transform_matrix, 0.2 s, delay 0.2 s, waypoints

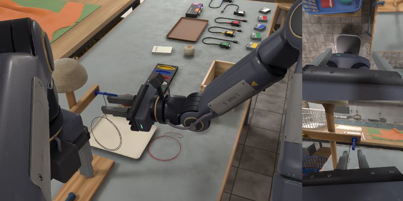R 530 -380 221, 98 14 -13, 16 -97 16, 26. L 374 -49 348, 0 0 -100, 0 -100 0, 110. Camera 125 118 721, 39 -68 -61, -88 -47 -5
right matrix: 0.107 0.159 0.981 0.530 0.183 -0.973 0.138 -0.380 0.977 0.165 -0.134 0.221; gripper: 0.026
left matrix: 1.000 0.000 -0.002 0.374 0.000 -1.000 0.002 -0.049 -0.002 -0.002 -1.000 0.348; gripper: 0.110

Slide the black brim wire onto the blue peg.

right matrix: 0.117 0.162 0.980 0.530 0.184 -0.973 0.139 -0.379 0.976 0.164 -0.143 0.217
left matrix: 1.000 0.000 -0.001 0.375 0.000 -1.000 0.001 -0.049 -0.001 -0.001 -1.000 0.347
